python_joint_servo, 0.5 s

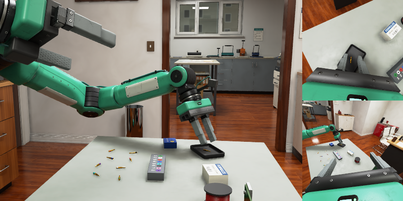R joints 53 26 -33 132 -120 72 -2, 504 0 312, 46 82 -33, 88 -36 32, 110. L joints 23 58 -9 95 71 -79 160, 623 492 45, 45 -25 -85, -50 -87 -1, 33. Torso joints 550. Camera 773 -446 320, -33 93 -17, 94 33 0
right.servo_j([0.930, 0.454, -0.578, 2.304, -2.099, 1.259, -0.032])
right.gripper.move(0.110)
left.servo_j([0.402, 1.007, -0.152, 1.665, 1.236, -1.371, 2.799])
left.gripper.move(0.033)
torso.move(0.550)

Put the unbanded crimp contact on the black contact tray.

left.servo_j([0.414, 1.112, -0.059, 1.740, 1.349, -1.476, 2.841])
